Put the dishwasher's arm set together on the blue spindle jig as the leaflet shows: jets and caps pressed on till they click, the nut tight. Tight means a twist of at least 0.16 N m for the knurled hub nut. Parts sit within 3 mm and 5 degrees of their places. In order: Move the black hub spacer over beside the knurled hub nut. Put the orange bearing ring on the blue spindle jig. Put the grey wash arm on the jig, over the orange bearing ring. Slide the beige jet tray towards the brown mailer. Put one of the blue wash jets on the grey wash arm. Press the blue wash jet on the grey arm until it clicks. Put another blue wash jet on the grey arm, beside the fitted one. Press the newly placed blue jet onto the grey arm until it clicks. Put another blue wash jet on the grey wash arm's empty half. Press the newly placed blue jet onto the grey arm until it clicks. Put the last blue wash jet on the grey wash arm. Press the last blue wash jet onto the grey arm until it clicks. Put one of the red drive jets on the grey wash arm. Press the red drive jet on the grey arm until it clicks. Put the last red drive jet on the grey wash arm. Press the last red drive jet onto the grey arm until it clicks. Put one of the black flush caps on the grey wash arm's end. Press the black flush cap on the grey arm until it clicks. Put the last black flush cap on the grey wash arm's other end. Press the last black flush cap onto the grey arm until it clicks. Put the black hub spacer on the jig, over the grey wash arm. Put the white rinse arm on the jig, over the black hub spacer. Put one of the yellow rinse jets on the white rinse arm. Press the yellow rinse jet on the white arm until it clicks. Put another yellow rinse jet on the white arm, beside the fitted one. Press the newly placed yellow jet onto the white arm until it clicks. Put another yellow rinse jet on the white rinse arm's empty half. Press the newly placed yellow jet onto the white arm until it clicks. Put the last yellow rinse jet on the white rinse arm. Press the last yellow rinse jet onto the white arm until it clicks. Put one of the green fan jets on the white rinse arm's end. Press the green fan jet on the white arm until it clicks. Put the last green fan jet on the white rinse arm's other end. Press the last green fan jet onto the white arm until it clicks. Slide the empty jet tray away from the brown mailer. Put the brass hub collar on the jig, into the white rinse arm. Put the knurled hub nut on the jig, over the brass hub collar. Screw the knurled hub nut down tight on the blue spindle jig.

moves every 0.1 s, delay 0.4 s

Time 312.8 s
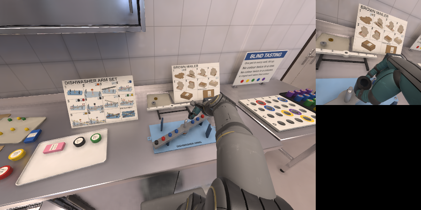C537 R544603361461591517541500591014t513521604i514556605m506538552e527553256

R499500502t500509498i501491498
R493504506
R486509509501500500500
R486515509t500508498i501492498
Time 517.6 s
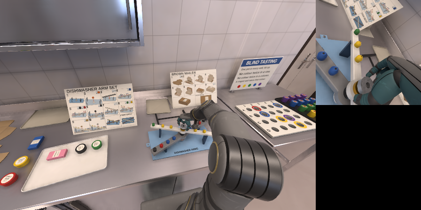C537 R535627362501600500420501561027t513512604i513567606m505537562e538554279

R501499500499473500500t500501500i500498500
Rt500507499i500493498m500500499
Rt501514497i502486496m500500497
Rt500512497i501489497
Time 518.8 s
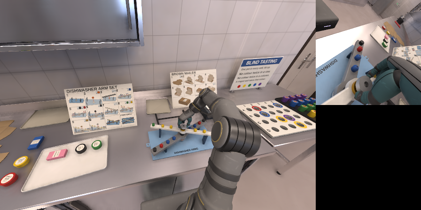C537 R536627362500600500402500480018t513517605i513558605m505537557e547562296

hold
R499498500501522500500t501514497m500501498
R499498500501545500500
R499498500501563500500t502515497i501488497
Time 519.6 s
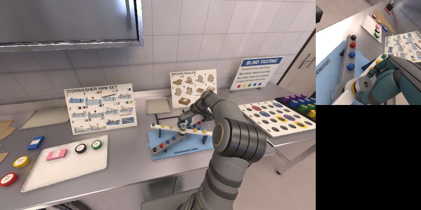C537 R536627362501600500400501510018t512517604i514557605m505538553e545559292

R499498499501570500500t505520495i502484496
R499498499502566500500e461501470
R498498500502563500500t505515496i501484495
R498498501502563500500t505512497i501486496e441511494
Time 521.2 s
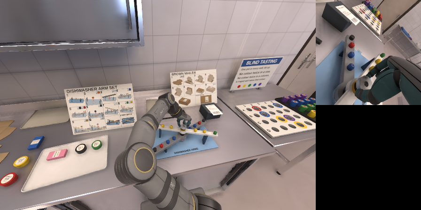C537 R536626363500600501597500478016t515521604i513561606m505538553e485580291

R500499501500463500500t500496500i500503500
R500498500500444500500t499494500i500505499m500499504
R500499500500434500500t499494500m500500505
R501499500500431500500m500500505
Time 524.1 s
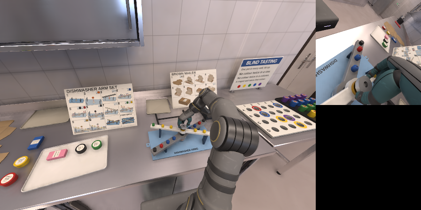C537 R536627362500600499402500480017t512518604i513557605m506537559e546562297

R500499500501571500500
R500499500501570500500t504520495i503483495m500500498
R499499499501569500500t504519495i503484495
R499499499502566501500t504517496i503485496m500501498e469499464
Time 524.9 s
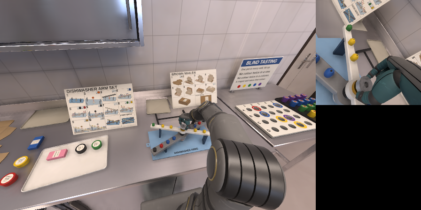C537 R536627363501600498465502594016t511519604i513558605m506537554e529552267

R498499501500567499500t505511498
R499500501500570498500t504509498i502487497e424538533
R499501501500571498500t504510498i502485496
R498502501500571499500i502484496
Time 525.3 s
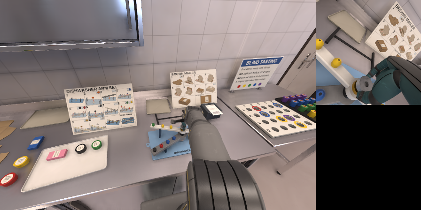C537 R536627362499600500534501594016t511520604i512560605m506538553e513555264

R498501501500571500500
R498501500500569500500t503509498i502486497
R498501500499553500500t501504499i501494499
R498501501499531500500t499500500i500501500
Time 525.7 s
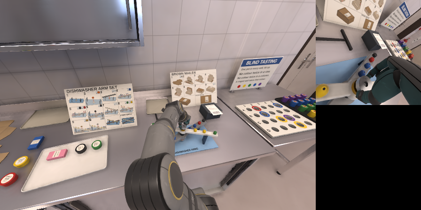C537 R536627362500600500587500550016t512520604i512560605m506538553e495564273

Rt499498500
R499500500499502500500i500501500
R500500500499482500500t500497500i500501500
R500500500500459500500t500495500i500503500
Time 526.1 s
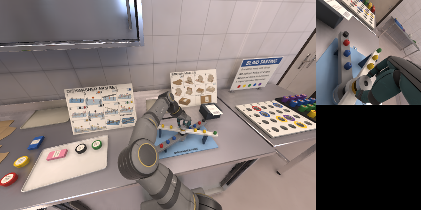C537 R536627362500600501596500470017t513520604i513561606m506538553e487579293

R500499500500441500500t500494500i500504499m500499504
R500499500500432500500m500500505
R501499500500430500500i500501500m500500505
R501499500500429500500m500500505
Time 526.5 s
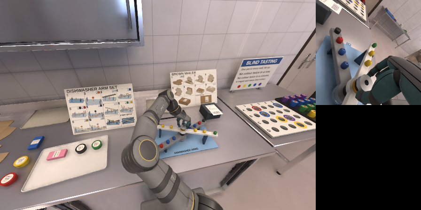C537 R536627362500600500595500469020t512519604i513564606m506538553e487579293

R501500500500431500500m500500504
R500502500500432499500m500499504
R501504500500436499500
R501505501499440499500
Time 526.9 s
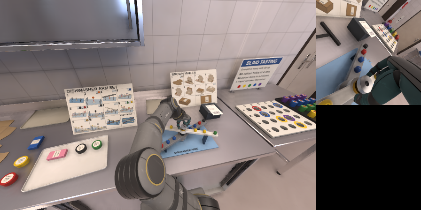C537 R536626363500600500591500540027t512513604i513567605m506537557e492567275

R502504501499443499500
R502502501500441499500
R501500501500437500500
R501499502501433501500
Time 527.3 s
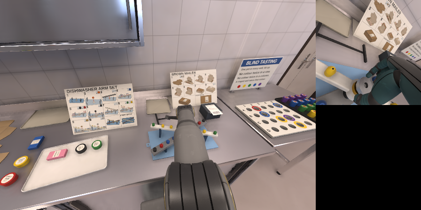C537 R535626362500600500526500596026t512513604i513567606m506536562e521553264

R501498502501430501500
R501498502501429501500
R501498501500429501500t500503501i500497500
R501499501500429501500t500505501i500495500
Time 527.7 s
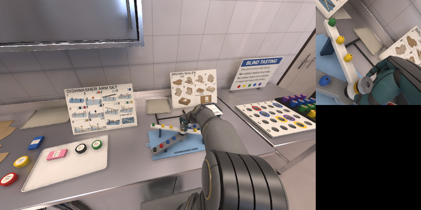C537 R536627362501600498468502595026t512513604i513567606m506536562e530552268

R501499500499433501500i500495500
R502499500499453501500t501500500i500494500
R501499500499475500500t500503499i500497499
R500499500500491500500t500510498i501492498m500500499
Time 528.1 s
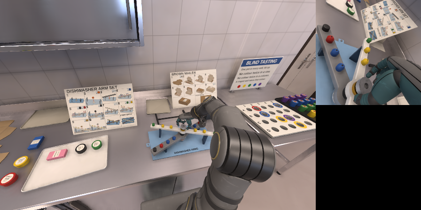C537 R535627363501600500405501532025t512514604i513565606m506536562e542557288

R500499500t501518496i502486496m500500497
Rt501519495i502484496
Rt501520495i502484496m500500497
R500499500500512500500t500513497i501491498m500500497
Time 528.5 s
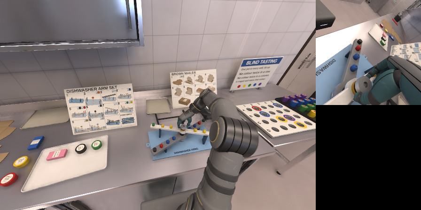C537 R536627362500600500402500482021t513515605i513560605m506536562e546562296

R499499500500534500500t499511498i501492498
R499499500500554500500t500510498i501493498m500500497
R499499500500565500500
R500499500501569500500t503513497i501492498m500500497
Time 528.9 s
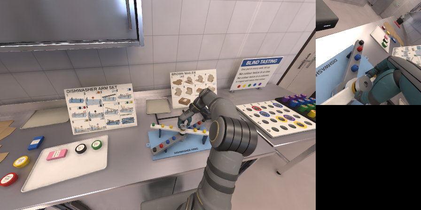C537 R536627362500600500402500480017t514518604i513558605m506536559e546562297

R500499500501571500500t504516497i501490498
R500499500501569500500t504518496i501488497
R500499499501566500500t505520495i502485496m500501499
R499499500501563500500t505522494i503482494m500501499
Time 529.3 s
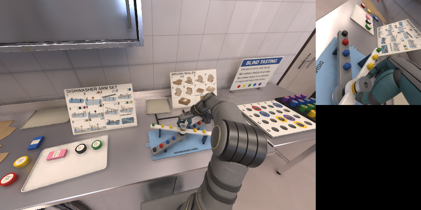C537 R535627363500600500404500529018t511517604i513557604m506536556e541557286

R499498500501559500500t505520494e469501475
R498498500502556500500t505518495i502483495m500501499e459504486
R498498500501557500500t506517496
R498498501501561499500e435516506
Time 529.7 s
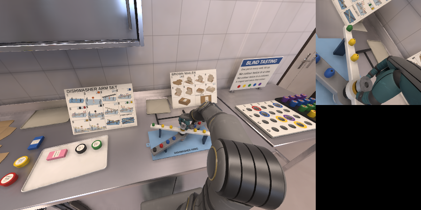C537 R536627362500600499463501593016t511519604i513558605m506537554e530552267

R499499501500565499500t506515496i501484495
R499500501500569499500t506512497i501485496
R499501500500570499500t505510498i501487497
R499501500500571499500t504508498i501488497
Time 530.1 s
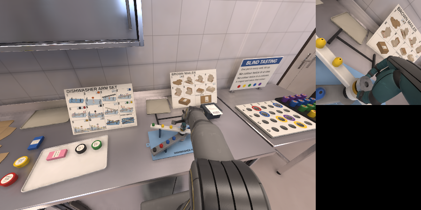C537 R536627362499600500521500598016t511520604i514559605m506538553e520553264

R499501500499571499500
R499501500499571499500t502507498i501488497
R499501500499559499500t501504499i501494499
R499501500499537500500t499500500i501500500
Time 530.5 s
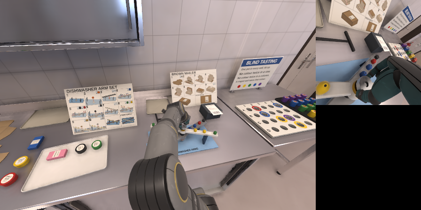C537 R536627362499600500583500555016t513521604i512560605m506538553e497563271

Rt499499500i500501500
Rt499498500i500501500
R500500500500489500500t500497500i500501500
R500499501500466500500t500497500i500502500
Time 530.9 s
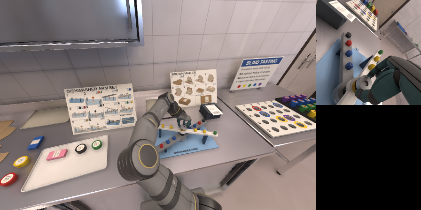C537 R536627362500600501598500479016t515521604i512561605m506538553e487577290

R500499500500446500500t499493501i500505500m500499504
R500499500500434500500i501505500m500498506
R501499500500430500500t499495500m500499507
R501499500500429499500t499498500i501500500m500500505
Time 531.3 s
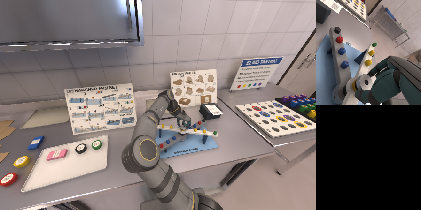C537 R536627362500600500595500468019t514519604i512563606m506538553e487579293

R501500500500430499500i500498500m500500504
R500502500500432499500
R501504500499435500500
R501505501499439499500
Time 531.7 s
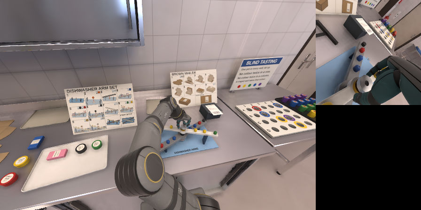C537 R536626363500600500594500535027t514513605i513568606m506536558e492567276

R502504501499443499500
R502503501500442499500
R501501501500438500500
R501499502501434501500
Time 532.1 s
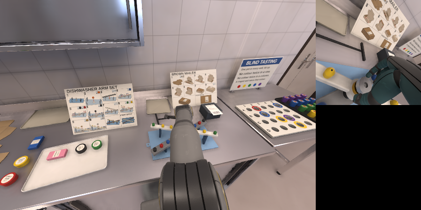C537 R535626362500600500531500595027t513512605i513567606m506536562e520553264

R501498502501431501500
R501498502501430501500
R501498501500429501500t500501500i500499500
R501499501500429501500t500505500i500495500
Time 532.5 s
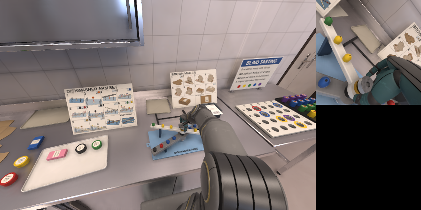C537 R536628362501600498464502593027t513512605i513567606m506536562e532552270

R501499500499430501500
R502499500499446501500t500505500i500494500
R501499500500468500500t499501500
R501499500500487500500t500506499i501494499
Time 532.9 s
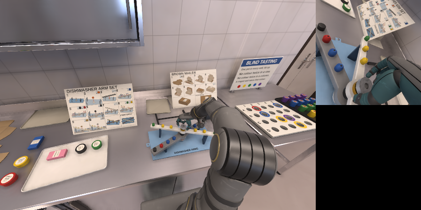C537 R535627363501600500412501547027t513512605i513567606m506536562e539555282

R500499500t500513497i501488497m500500498
Rt501521494i502482494m500500497
Ri502483494
R500499500500507500500t502522494i503480494m500500497
